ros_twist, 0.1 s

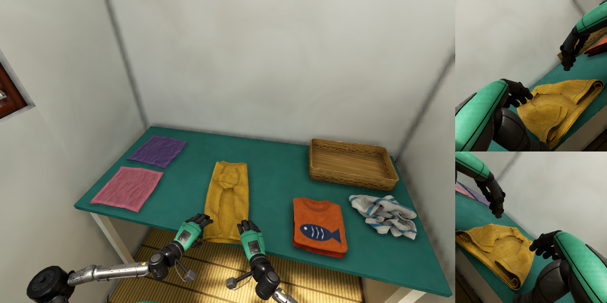R 629 -37 852, 55 32 -77, 66 39 64, 78, tips 15 0 124, 21 93 125, 4 93 125, -13 94 121, -27 93 108. L 609 111 857, 62 -16 -76, -74 19 -65, 78, tips 15 0 124, 21 -93 125, 4 -93 125, -13 -94 122, -27 -95 107. Base. Camera 172 -152 1651, 74 26 -62, 30 -95 -4

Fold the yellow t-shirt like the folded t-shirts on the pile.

right_twist: {linear: {x: 0.002, y: -0.001, z: -0.017}, angular: {x: 0.00, y: 0.00, z: 0.00}}
right_gripper: {position: 0.084}
right_thumb: {thumb_x: 0.000, thumb_y: 0.000, thumb_z: 0.000}
right_index: {index_x: 0.000, index_y: 0.000, index_z: 0.000}
right_middle: {middle_x: 0.000, middle_y: 0.000, middle_z: 0.000}
right_ring: {ring_x: 0.000, ring_y: 0.000, ring_z: 0.000}
right_little: {little_x: 0.000, little_y: 0.000, little_z: 0.000}
left_twist: {linear: {x: 0.002, y: 0.001, z: -0.027}, angular: {x: 0.00, y: 0.00, z: 0.00}}
left_gripper: {position: 0.084}
left_thumb: {thumb_x: 0.000, thumb_y: 0.000, thumb_z: 0.000}
left_index: {index_x: 0.000, index_y: 0.000, index_z: 0.000}
left_middle: {middle_x: 0.000, middle_y: 0.000, middle_z: 0.000}
left_ring: {ring_x: 0.000, ring_y: 0.000, ring_z: 0.000}
left_little: {little_x: 0.000, little_y: 0.000, little_z: 0.000}
cmd_vel: {linear: {x: 0.000, y: 0.000}, angular: {z: 0.00}}
